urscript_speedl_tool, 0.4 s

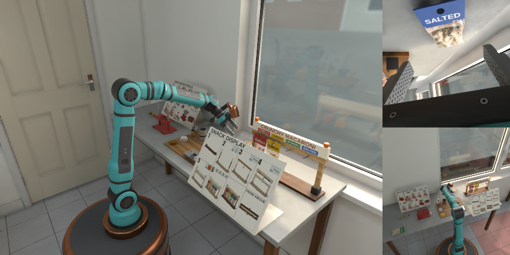R 252 683 1422, 65 71 -28, 37 2 93, 98. Base. Camera 779, -1 42 91, 100 2 0

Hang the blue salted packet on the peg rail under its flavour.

speedl(in_tool([0.025, 0.000, 0.060, -0.01, 0.01, 0.01]), a=5)
rq_move(28)
set_base([0.000, 0.000, 0.000])
